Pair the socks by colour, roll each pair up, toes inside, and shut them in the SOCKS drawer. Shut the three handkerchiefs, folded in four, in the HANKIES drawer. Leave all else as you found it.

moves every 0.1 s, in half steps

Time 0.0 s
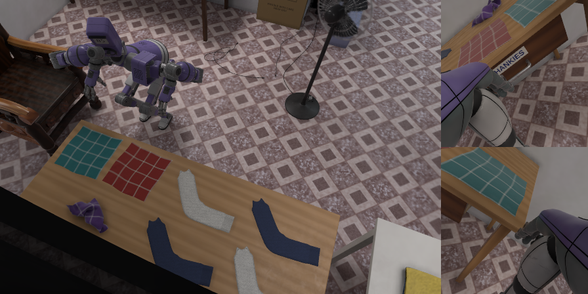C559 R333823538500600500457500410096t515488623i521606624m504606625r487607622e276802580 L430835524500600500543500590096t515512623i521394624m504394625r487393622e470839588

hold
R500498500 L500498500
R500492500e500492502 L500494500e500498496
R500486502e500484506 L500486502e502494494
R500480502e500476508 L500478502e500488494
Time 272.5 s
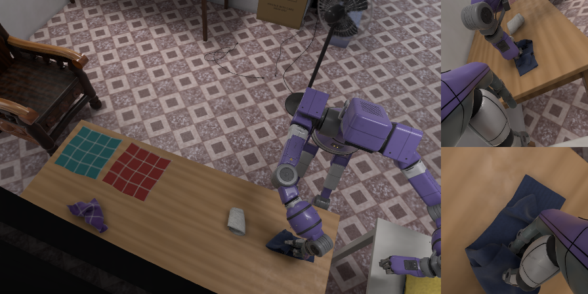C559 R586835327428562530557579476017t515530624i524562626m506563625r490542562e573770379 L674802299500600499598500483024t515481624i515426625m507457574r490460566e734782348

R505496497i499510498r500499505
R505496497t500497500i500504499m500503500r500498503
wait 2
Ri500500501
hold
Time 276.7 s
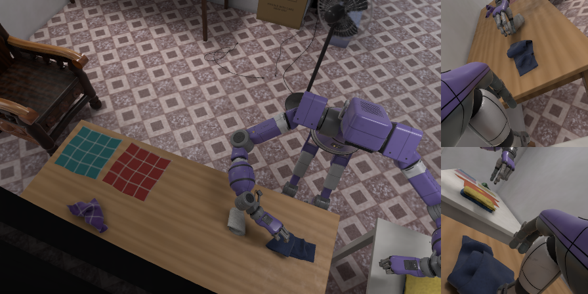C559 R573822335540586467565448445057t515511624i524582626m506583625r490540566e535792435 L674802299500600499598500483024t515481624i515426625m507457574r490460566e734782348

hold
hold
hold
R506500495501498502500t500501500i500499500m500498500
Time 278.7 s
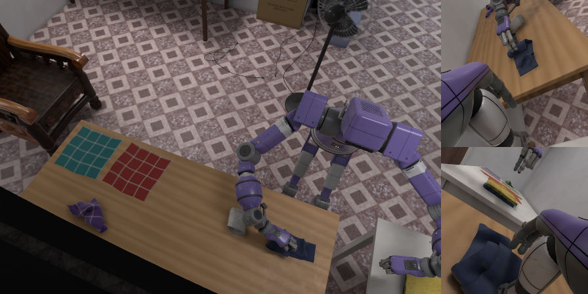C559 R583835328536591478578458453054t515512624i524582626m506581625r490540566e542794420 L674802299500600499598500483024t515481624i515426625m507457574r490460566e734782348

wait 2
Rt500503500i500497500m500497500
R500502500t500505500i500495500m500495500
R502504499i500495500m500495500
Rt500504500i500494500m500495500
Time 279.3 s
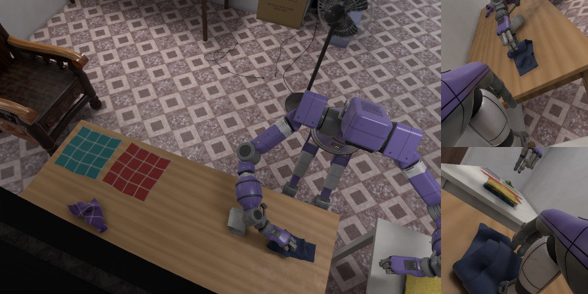C559 R583835328536591478578458453046t515516624i524577626m506577625r490540566e542795420 L674802299500600499598500483024t515481624i515426625m507457574r490460566e734782348

R502502499t500504500i500494500m500495500
Rt500504500i500493500m500495500
R502504499t500504500i500493500m500495500
Rt500504500i500493499m500495500
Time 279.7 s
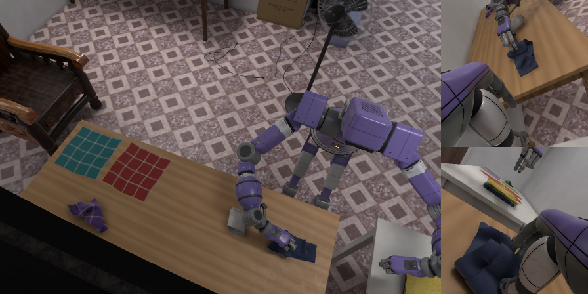C559 R583836328536591478578458453034t515521624i524569626m506571625r490540566e542795419 L674802299500600499598500483024t515481624i515426625m507457574r490460566e734782348

R500504500t500504500i500493499m500495500
Rt500504500i500494500m500495500
R502502499t500505500m500495500
R502504499t500505500i500495500m500495500
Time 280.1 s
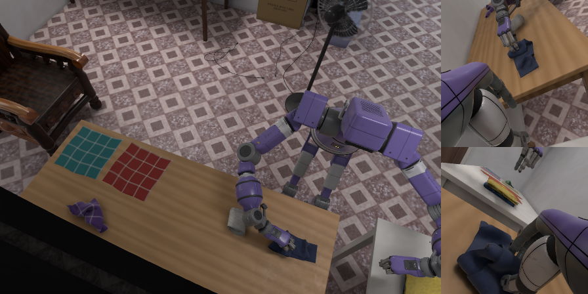C559 R583836328536591478578458453023t515525624i524562626m506565625r490540566e542795419 L674802299500600499598500483024t515481624i515426625m507457574r490460566e734782348

R502504499t500505500i500494500m500495500
Rt500505500i500494500m500495500
R502504499t500505500i500494500m500495500
Rt500506500i500493500m500494500
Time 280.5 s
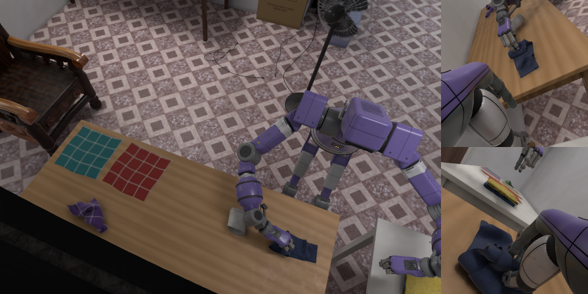C559 R583837328536591478578458453013t515530625i524556626m506559626r490540566e543795419 L674802299500600499598500483024t515481624i515426625m507457574r490460566e734782348

Rt500506500i499492499m500494500
Rt500507500i499492498m500494500
Rt501508499i499493498m500493499
Rt501504499i499496499m500493499
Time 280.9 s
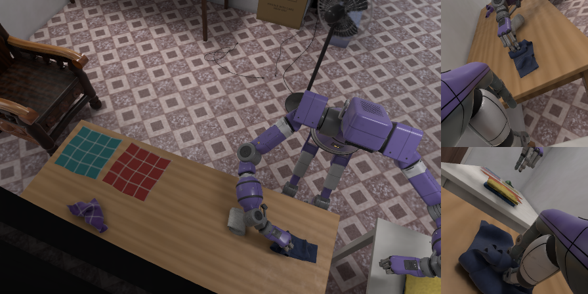C559 R583837328536591478578458453006t514532626i525552626m506554627r490540566e543795419 L674802299500600499598500483024t515481624i515426625m507457574r490460566e734782348

Rt501507498m500496498
Rt501512497i498494498m500495497
Rt501517496i497492497m499494496r500500497
Rt502519495i497491497m499493496
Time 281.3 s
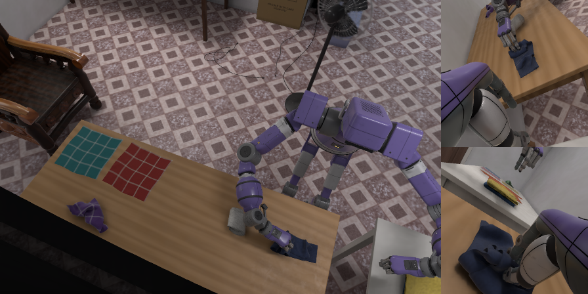C559 R583837328536591478578458453004t514533625i525551626m507553626r490540565e543795419 L674802299500600499598500483024t515481624i515426625m507457574r490460566e734782348

Rr500500497
Rr500500497
hold
Rr500500497
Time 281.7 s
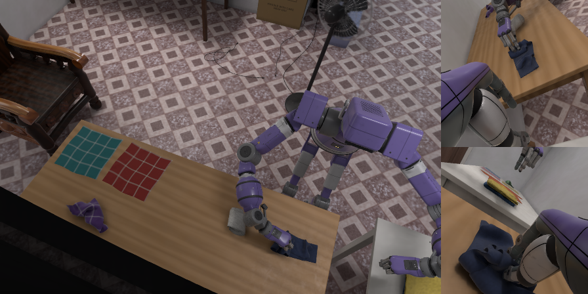C559 R583837328536591478578458453003t515534625i525552626m506553626r490540561e543795419 L674802299500600499598500483024t515481624i515426625m507457574r490460566e734782348

Rr500501497
R500502500504500503500
R500500500505500506500r500501498
R502498499508500512500r500501498
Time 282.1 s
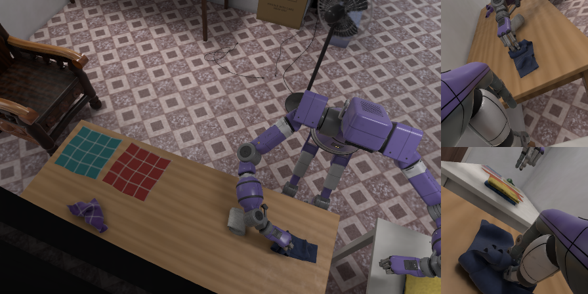C559 R583837328534592480579461452003t515534625i525552626m506553626r490541558e542795419 L674802299500600499598500483024t515481624i515426625m507457574r490460566e734782348

R502496499511498519500
R501494497513498523500r500501499
R503492496514500524500r500501499
R504492498516500524500m499492496
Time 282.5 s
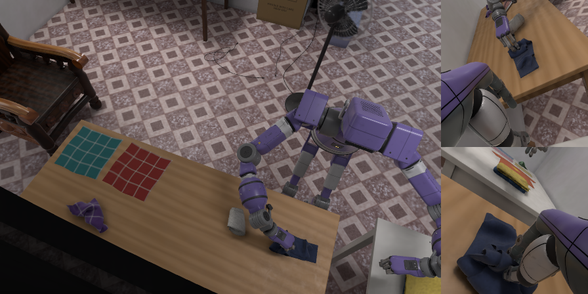C559 R583836328519598489584478450003t514534626i525552626m506553626r490543556e541789415 L674802299500600499598500483024t515481624i515426625m507457574r490460566e734782348

R504494498516498525500
R504496498515498526500
R505496497515498526500
R504496498514500524500
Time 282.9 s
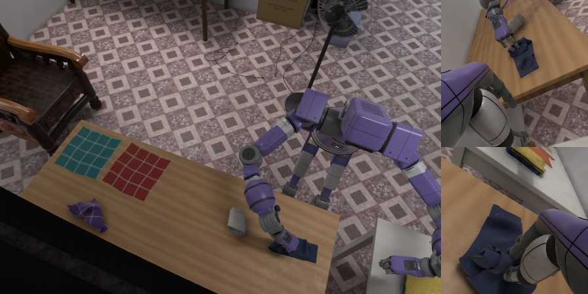C559 R583835328500600501586500450003t514534626i525551626m506553626r490543556e543782408 L674802299500600499598500483024t515481624i515426625m507457574r490460566e734782348

R504496498515500526500
R504498498515498526500e516468464
R505498497515498526500
R505498497514498524500
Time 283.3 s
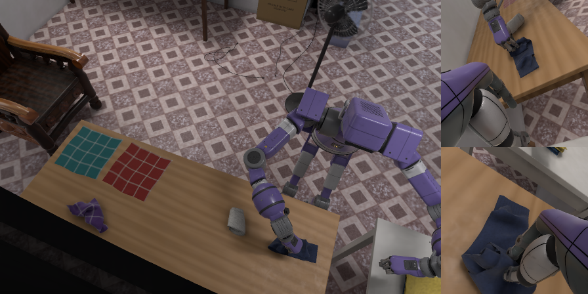C559 R584834328480597512584523452003t514534626i525551626m506552626r490543556e546776400 L674802299500600499598500483024t515481624i515426625m507457574r490460566e734782348

R504500498514500524500
R504502498515500526500
R505500497515498526500
R505500497515498526500
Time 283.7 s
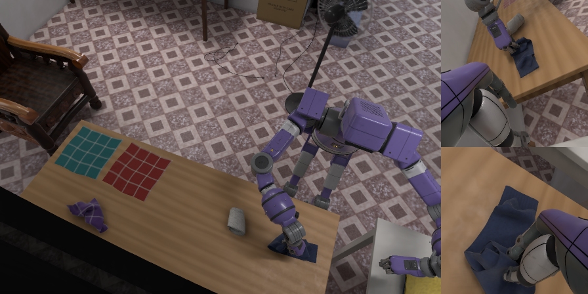C559 R584834328462590522578544456003t514533626i525551626m506552626r490543556e553772392 L674802299500600499598500483024t515481624i515426625m507457574r490460566e734782348

R504502498515500526500
R504504498514500524500
R505506497514498524500
R505506497515498526500
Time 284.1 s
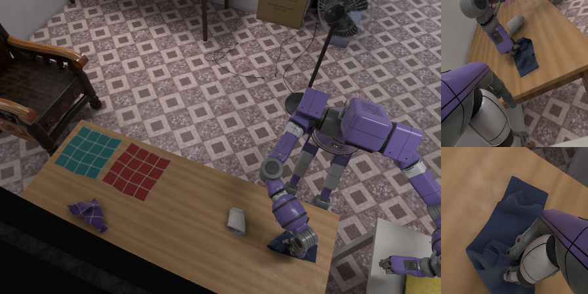C559 R584834328445578531568563462003t514533626i525551626m506552626r490543556e562771385 L674802299500600499598500483024t515481624i515426625m507457574r490460566e734782348

R505506497515498526500
R505506497514498524500
R505506497511500524500
R504504498509500518500
